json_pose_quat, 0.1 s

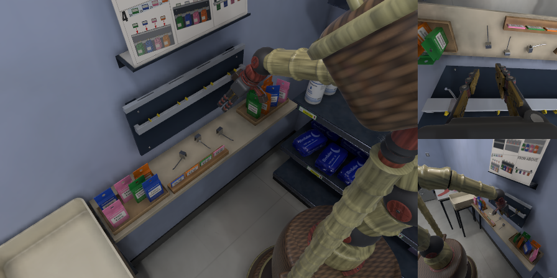R 587 190 203, 42 26 -87, -52 85 0, 42. Base. Camera -162 465 935, 62 -16 -77, -29 -96 -3
{"arm": {"position": [0.587, 0.190, 0.203], "rotation": [0.245, -0.262, 0.931, 0.071], "gripper": 0.042}, "base": [0.000, 0.000, 0.000]}

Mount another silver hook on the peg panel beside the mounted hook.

{"arm": {"position": [0.584, 0.192, 0.149], "rotation": [0.247, -0.265, 0.929, 0.071]}}
